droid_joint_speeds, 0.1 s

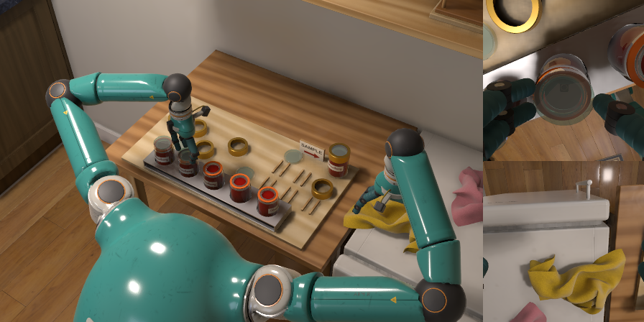R joints 151 103 -86 113 122 -113 -43, 375 -344 236, 0 1 -100, 0 100 1, 126, tips 0 -75 146, 12 74 147, -12 74 147. L joints 120 92 -68 128 -68 95 -51, 393 251 111, 1 1 -100, -44 -90 -1, 48, tips 0 34 145, 12 -31 146, -12 -31 146. Torso joints 364. Base. Camera -513 -597 1383, 55 40 -73, 56 -83 -4

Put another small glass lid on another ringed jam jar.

[0.00, 0.00, 0.00, 0.00, 0.00, 0.00, 0.00, 0.00, 0.000, 0.000, 0.000, 0.000, 0.000, 0.000, 0.000, 0.000, 0.000, 0.00, 0.00, 0.00, 0.00, 0.00, 0.00, 0.00, 0.57, 0.000, 0.014, 0.001, 0.000, -0.017, 0.000, 0.000, -0.016, 0.000, 0.000, 0.000, 0.000, 0.00]
